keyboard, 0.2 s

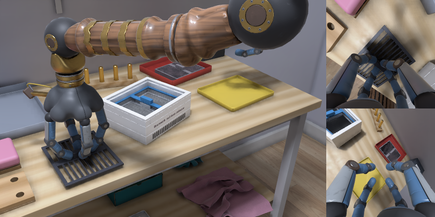R 224 363 1066, -56 75 35, 61 8 79, 50, tips 0 -34 179, 35 0 179, 0 35 179, -34 0 179. L -201 513 699, 0 100 0, -56 0 83, 8, tips 0 12 178, 29 0 178, 0 -16 178, -29 0 178. Base. Camera 544, 0 49 87, 100 0 0

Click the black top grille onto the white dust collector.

L> d1 r26 w1 e2 x8
